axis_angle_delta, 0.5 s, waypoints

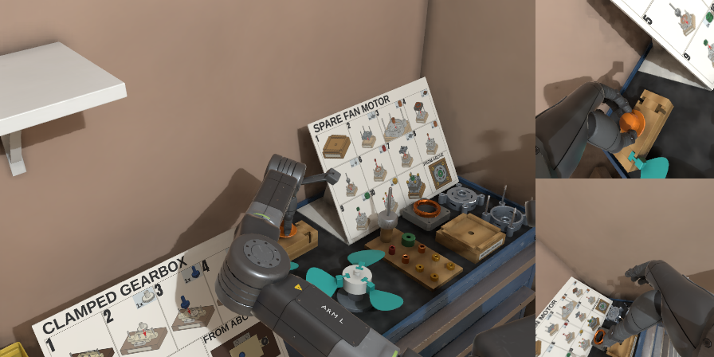R 331 -307 376, 83 35 -43, 38 -92 -1, 96, tips 15 -12 123, 21 106 124, 4 106 125, -13 107 122, -28 104 102. L 641 203 87, 0 0 -100, -97 22 0, 27, tips 15 -26 124, 24 -68 125, 6 -67 125, -10 -40 61, -21 -40 55. Base. Camera -369 597 886, 80 -28 -53, -35 -94 -3

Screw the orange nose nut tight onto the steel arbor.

right position: -0.1 0.0 0.0
left position: -6.5 -2.6 2.5; rotation: 0.00 -0.01 1.00 19.9; gripper: 1.2; thumb: 0.1 -1.3 -0.3; index: -0.1 0.7 -0.2; middle: 0.0 0.6 -0.3; ring: 0.0 -0.1 -0.4; little: 0.0 0.0 -0.3
base: 0.0 0.0 0.0
